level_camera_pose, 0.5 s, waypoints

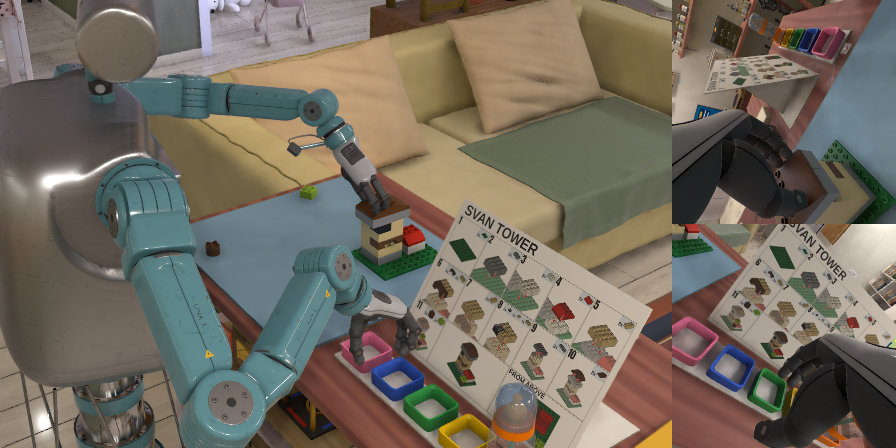R 76 904 1153, 0 100 0, 90 0 43, 57, tips 15 10 124, 21 83 125, 4 83 125. L 75 894 1634, 31 93 21, -55 0 84, 39, tips 13 -19 124, 21 -74 125, 4 -74 125. Base. Camera 1852, 0 50 87, 100 -1 0
R519726538500600500590500543057t500500500i500500500m500500500 L519724658531593521445500584039t500500500i500500500m500500500 B500500500

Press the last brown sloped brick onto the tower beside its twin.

R519726539500600500590500543057t500499500 L519721659530593521445499584043t507502500i500498500m500498500
